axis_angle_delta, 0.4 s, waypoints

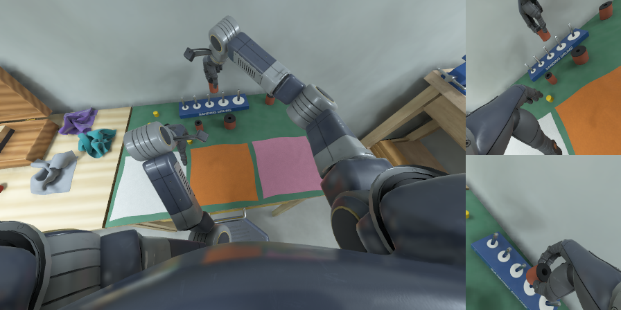R 686 -9 977, 0 0 -100, 95 30 0, 29, tips 15 24 124, 23 68 125, 6 68 125, -10 43 56, -22 41 51. L 412 118 925, 0 0 -100, -100 0 0, 96, tips 15 12 123, 21 -106 124, 4 -106 125, -13 -107 122, -28 -104 102. Base. Head -8 61. Camera 99 -10 1395, 48 -7 -87, -14 -99 0

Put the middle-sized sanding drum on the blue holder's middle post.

right position: 1.4 3.2 -1.6; rotation: 0.00 -0.10 1.00 2.1; gripper: 1.4; thumb: 0.1 2.0 -0.6; index: -0.1 -1.1 -0.3; middle: 0.0 -1.0 -0.4; ring: 0.0 0.0 0.0; little: 0.1 0.0 0.0
left position: 0.0 0.0 0.0; rotation: 0.11 -0.96 -0.24 0.1
base: 0.0 0.0 0.0
